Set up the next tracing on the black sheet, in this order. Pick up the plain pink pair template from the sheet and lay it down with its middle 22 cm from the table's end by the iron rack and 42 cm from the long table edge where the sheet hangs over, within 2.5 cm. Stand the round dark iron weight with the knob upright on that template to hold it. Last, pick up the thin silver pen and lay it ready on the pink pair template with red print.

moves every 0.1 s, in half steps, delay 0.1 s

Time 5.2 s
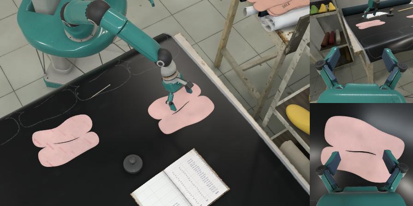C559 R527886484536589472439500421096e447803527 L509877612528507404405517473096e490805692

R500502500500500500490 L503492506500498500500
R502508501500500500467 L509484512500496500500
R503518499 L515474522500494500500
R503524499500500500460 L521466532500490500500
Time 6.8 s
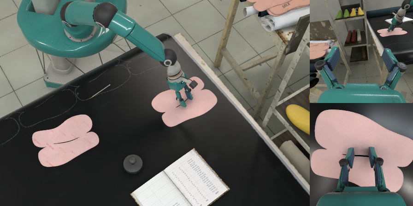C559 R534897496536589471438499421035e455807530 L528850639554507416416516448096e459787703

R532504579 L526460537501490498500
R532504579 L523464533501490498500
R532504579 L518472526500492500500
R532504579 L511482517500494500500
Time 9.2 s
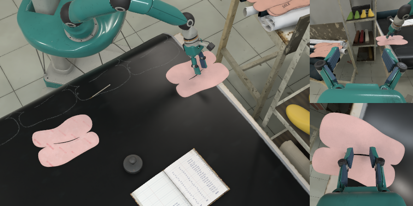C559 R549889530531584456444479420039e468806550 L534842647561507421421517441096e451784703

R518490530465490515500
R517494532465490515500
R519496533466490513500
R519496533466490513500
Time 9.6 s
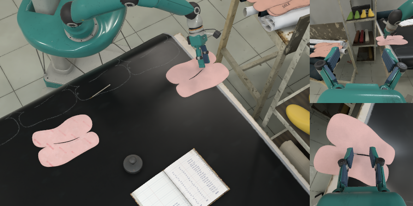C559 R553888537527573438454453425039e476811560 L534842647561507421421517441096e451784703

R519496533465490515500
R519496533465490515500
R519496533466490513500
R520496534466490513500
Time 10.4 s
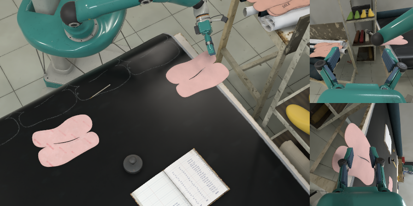C559 R563887552526536410480411459039e488830580 L534842647561507421421517441096e451784703

R519500531466488513500
R520506529465488515500
R522514523465490515500
R523524517466490513500
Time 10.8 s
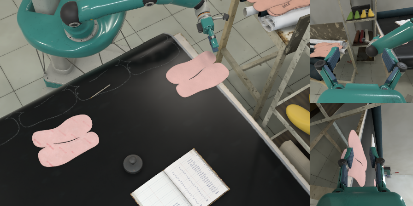C559 R567889557530517406491403479039e491844588 L534842647561507421421517441096e451784703

R518538512469490511500
R512550507474492511500
R507548504482494508500
R501538503489496503500
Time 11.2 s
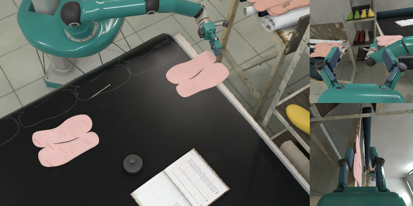C559 R570899559535502406500400498039e492861591 L534842647561507421421517441096e451784703

R499518502
hold
hold
hold
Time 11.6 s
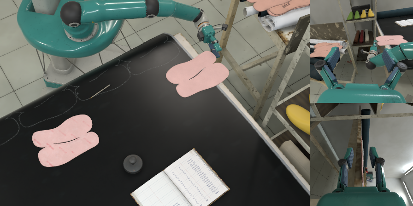C559 R570901559535500406500400500039e492864591 L534842647561507421421517441096e451784703

R491498495500500500496
R483498489500500500486
R472496480
R462498477500500500491
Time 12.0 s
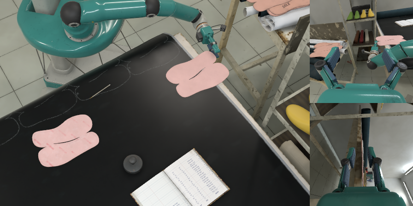C559 R566902556536500407500400500023e492859589 L534842647561507421421517441096e451784703

R466496479
R476496485
hold
R496498498
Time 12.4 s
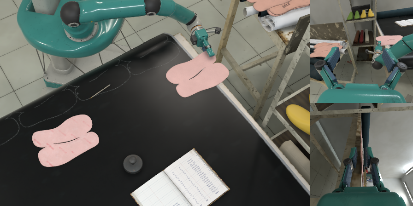C559 R562901554536500407500400500020e492853585 L534842647561507421421517441096e451784703

hold
R497498501500500500480
hold
R500496500
hold
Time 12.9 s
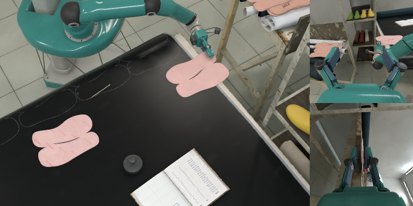C559 R561901554536500407500400500009e492853585 L534842647561507421421517441096e451784703

hold
hold
hold
R498486499
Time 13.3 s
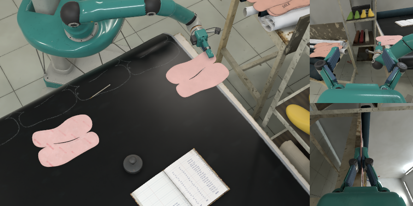C559 R561901554536500407500400500001e492853585 L534842647561507421421517441096e451784703

R498472499
R497452501
R496440500
R496448498
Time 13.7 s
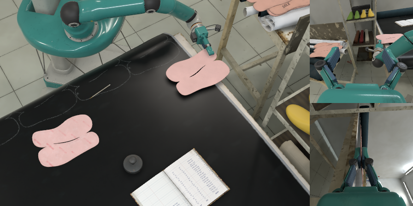C559 R561893554536500407500400500001e492845584 L534842647561507421421517441096e451784703

R496464498
R498480499
hold
hold
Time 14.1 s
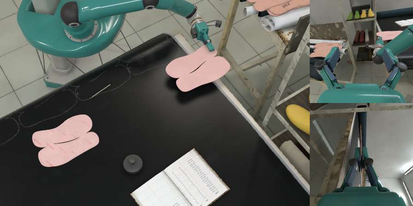C559 R561889553536500407500400500001e491841584 L534842647561507421421517441096e451784703

hold
R496498486
R493498467502500501500
R490496440504500502500
R486496417505500503500
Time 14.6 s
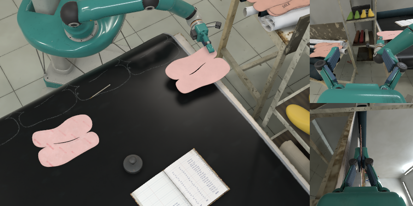C559 R560889548536501407500400499001e490839578 L534842647561507421421517441096e451784703

R484498405507500504500
R484498400507500504500
R482498399507500504500
R482498399508502502500
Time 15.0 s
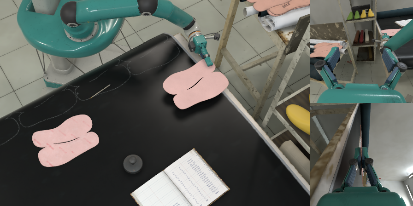C559 R557889528536507407503400494001e488833563 L534842647561507421421517441096e451784703

R482498399508502502500
R483498402507500504500
R484502412505500503500
R487506427505500503500
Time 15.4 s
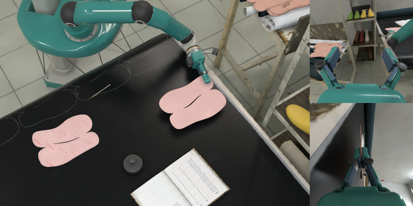C559 R553889506535513407505401488001e483830549 L534842647561507421421517441096e451784703

R490512451505500503500
R494514469504500502500
R495514484502500501500
R498510492503500499511
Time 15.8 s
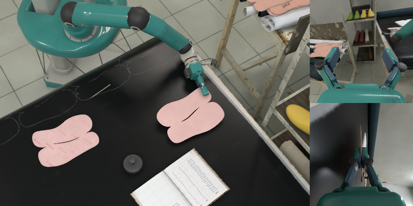C559 R552892496535517408506401485001e481831544 L534842647561507421421517441096e451784703

hold
R497498501500500500500
hold
hold
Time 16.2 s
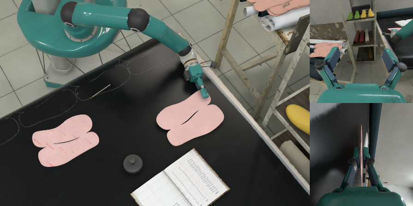C559 R551894496535517408506402484016e481831544 L534842647561507421421517441096e451784703

R500496500
hold
R500498500505500503500
R501498498513500505508
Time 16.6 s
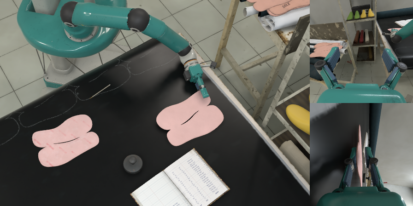C559 R551894496535519408507402482017e481831544 L534842647561507421421517441096e451784703

R504496497523500508500
R507494499530500512514
R510492503534500514500
R511492508534500512504
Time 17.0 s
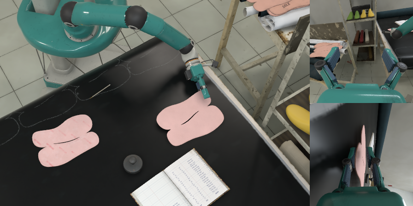C559 R553893495532540414514408463031e478825544 L534842647561507421421517441096e451784703

R515492515531500510500
R518492521523500508500
R519490528515500506500
R517484532510500503512
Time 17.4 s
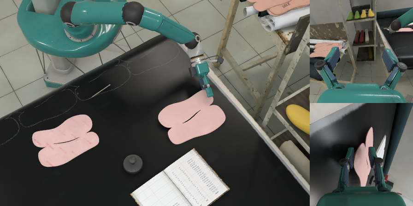C559 R557892500529556423520417448034e478822546 L534842647561507421421517441096e451784703

R514466524505500503500
R511448513504500502513
R509448505
R504460500
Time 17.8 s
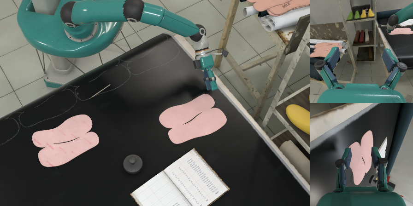C559 R559885503529559424521419445052e477819549 L534842647561507421421517441096e451784703

R500478500
R500490500
hold
hold
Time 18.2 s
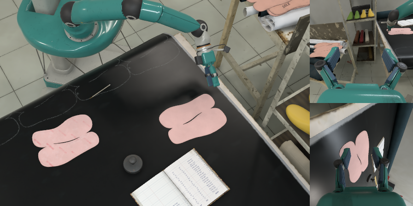C559 R560881503529559424521419445052e477818549 L534842647561507421421517441096e451784703

R487496491502504496500
R474496477505508491500
R455494457510516485500
R439494441514522483500
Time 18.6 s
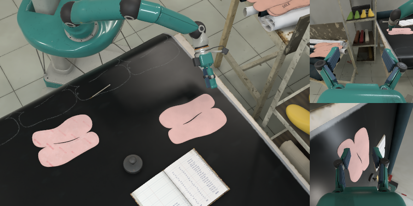C559 R553881497527561425510421439052e473815545 L534842647561507421421517441096e451784703

R430492432516526479500
R426494430517528477503
R426494430517528477500
R426494430517526477500
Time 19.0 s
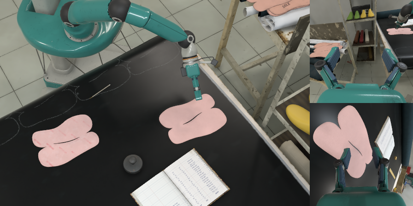C559 R539880483523565428487428432055e463809537 L534842647561507421421517441096e451784703

R426494430517526477500
R425494432517528477500
R427494433519528478500
R428492431517528477500
